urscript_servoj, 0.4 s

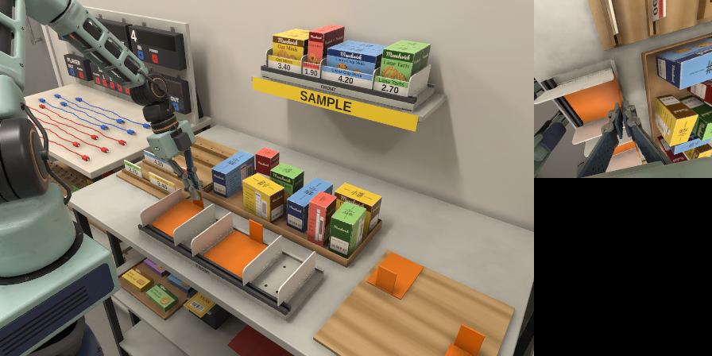R joints -59 51 -40 112 23 31 100, 459 118 92, 11 -31 -94, 99 2 11, 3. Torso joints 437. Base. Camera -111 -559 665, 67 52 -52, 61 -79 -1
servoj([-1.0371, 0.8837, -0.7033, 1.9627, 0.3944, 0.5332, 1.7465])
rq_move(250)
set_torso([0.437])
set_base([0.000, 0.000, 0.0000])

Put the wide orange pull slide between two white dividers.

servoj([-1.0309, 0.8910, -0.6895, 1.9748, 0.4033, 0.5097, 1.7428])
rq_move(255)
set_base([0.000, 0.000, -0.0001])
